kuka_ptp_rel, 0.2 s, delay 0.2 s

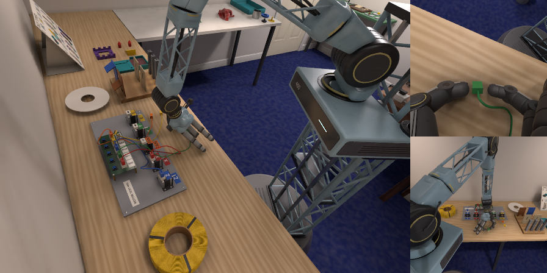R joints 9 61 2 109 -39 35 -107, 541 -149 12, -34 -29 -90, -73 68 5, 31, tips 0 -28 158, 30 123 158, 0 26 160, -30 125 157. Torso joints 665. Base. Camera 601 589 762, -14 -68 -72, -99 7 12

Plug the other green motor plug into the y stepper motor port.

GRIP(18.3)
SET_thumb({thumb_x 0.0, thumb_y 1.4, thumb_z 0.0})
SET_middle({middle_x 0.0, middle_y -2.1, middle_z 0.0})
